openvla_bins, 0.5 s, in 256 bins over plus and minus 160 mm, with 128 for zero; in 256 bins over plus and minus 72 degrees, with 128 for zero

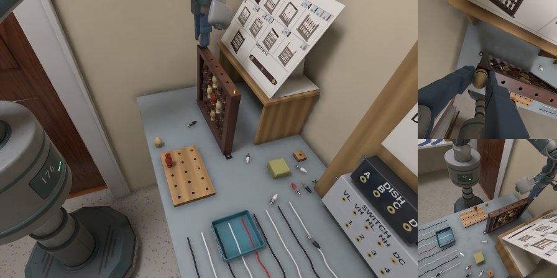R -16 -346 842, -4 67 74, 43 68 -60, 26. Camera 690, 4 -67 -74

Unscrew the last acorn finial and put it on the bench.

109 117 109 129 132 132 0
